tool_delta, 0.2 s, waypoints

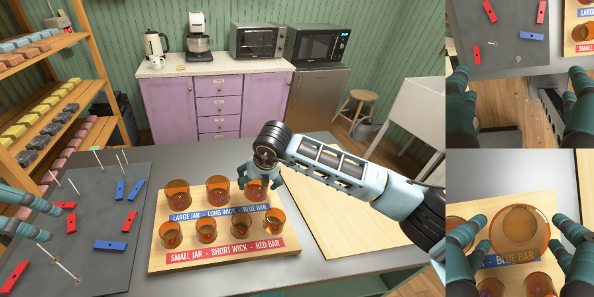R 105 464 423, 0 94 34, 100 0 0, 77, tips 18 -46 132, 19 46 131, -19 46 131, -19 -47 131. L -330 281 169, -1 98 21, 100 0 4, 112, tips 19 66 131, 19 -66 131, -19 -66 131, -19 66 131. Base. Camera 547, 0 62 78, 100 0 0

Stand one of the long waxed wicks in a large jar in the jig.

R496528426501501500500t500500500i500502500m500502500 L500501500500499500500 B501500500
